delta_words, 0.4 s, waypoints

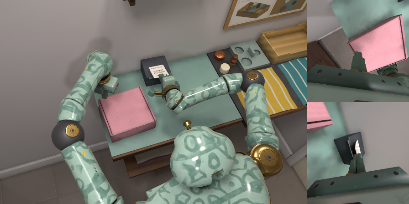R 92 1037 753, -25 41 88, -11 -91 40, 0. L -144 1005 629, 0 100 -1, 95 0 -32, 0. Base. Camera 1145, 5 86 51, 100 -5 0

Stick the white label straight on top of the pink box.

R left 12 up 45 near 43 ccw 1 close 1 L up 1 tipaway 0 open 1 B500500500
